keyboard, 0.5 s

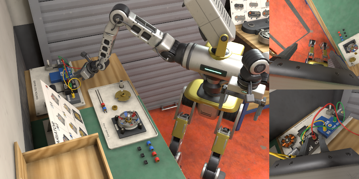R -331 992 1253, -80 56 20, 24 1 97, 30. L 364 709 704, 0 100 0, -89 0 46, 110. Base. Camera 1096, 0 66 75, 100 0 0

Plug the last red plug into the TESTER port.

R> d16 r60 w54 k7 q3 l29
